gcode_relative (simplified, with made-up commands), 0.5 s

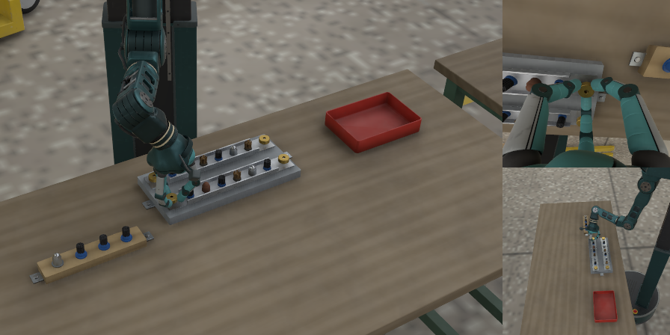R 410 47 44, 0 0 -100, 3 -100 0, 19, tips 0 -18 152, 15 9 152, -16 9 152. Base. Camera 1784 60 1229, -77 9 -63, 8 100 4

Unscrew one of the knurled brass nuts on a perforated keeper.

G91 G1 X0.4 Y-0.7 Z-0.7 A-0.1 B0.0 C-46.6 S26.9
M100 (thumb) 0.0 -6.9 1.5
M100 (index) 6.9 4.1 2.4
M100 (middle) -7.5 3.9 2.4
